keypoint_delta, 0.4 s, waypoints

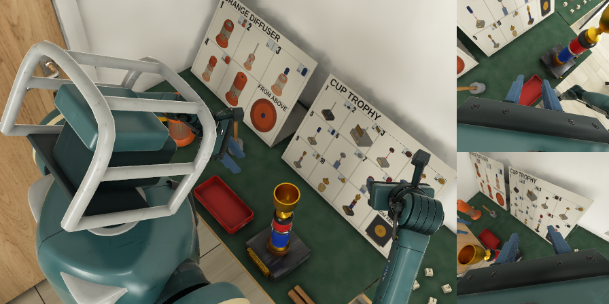R 330 906 599, 4 68 73, 100 0 -5, 59. L 22 1043 759, 53 84 -13, -24 0 -97, 36. Base. Camera 2021, 0 80 60, 100 0 0

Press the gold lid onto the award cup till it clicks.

R500500500 L399544586529490525507490528 B500500500
